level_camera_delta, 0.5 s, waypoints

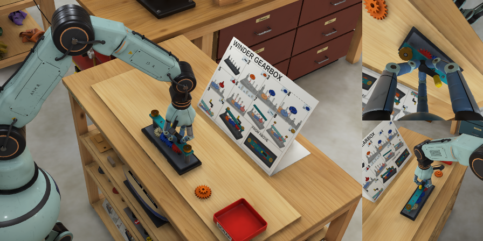R 17 1112 1078, -1 100 0, -68 -1 73, 14, tips 0 -14 145, 13 8 145, -13 7 145. Base. Camera 1222, 1 69 72, 100 -2 0

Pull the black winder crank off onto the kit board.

R500470500500501499486t500520488i474485480m526487481 B500500500
